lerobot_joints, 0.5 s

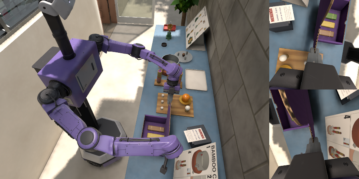R joints 81 29 106 46 -56 -111 -45, 660 -254 189, -3 20 -98, 99 12 0, 2. L joints 70 25 117 69 -66 -97 -16, 621 70 188, 5 -43 -90, -99 -12 0, 2. Torso joints 823. Base. Camera 625 -560 1042, -22 60 -77, 95 30 -4
{"right_j1.pos": 81.0, "right_j2.pos": 28.6, "right_j3.pos": 106.0, "right_j4.pos": 45.8, "right_j5.pos": -56.2, "right_j6.pos": -110.8, "right_j7.pos": -44.7, "right_grip.pos": 2, "left_j1.pos": 69.6, "left_j2.pos": 24.6, "left_j3.pos": 116.8, "left_j4.pos": 68.7, "left_j5.pos": -66.1, "left_j6.pos": -97.0, "left_j7.pos": -16.0, "left_grip.pos": 2, "t1.pos": 822.5, "forward.pos": 0.0, "left.pos": 0.0, "turn_left.pos": 0.0}

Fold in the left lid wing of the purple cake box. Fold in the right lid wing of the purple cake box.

{"right_j1.pos": 78.5, "right_j2.pos": 39.6, "right_j3.pos": 105.0, "right_j4.pos": 66.0, "right_j5.pos": -60.8, "right_j6.pos": -101.7, "right_j7.pos": -19.4, "right_grip.pos": 0, "left_j1.pos": 67.7, "left_j2.pos": 32.6, "left_j3.pos": 112.8, "left_j4.pos": 87.7, "left_j5.pos": -79.4, "left_j6.pos": -86.5, "left_j7.pos": 12.4, "left_grip.pos": 0, "t1.pos": 823.6, "forward.pos": 0.0, "left.pos": 0.0, "turn_left.pos": 0.0}
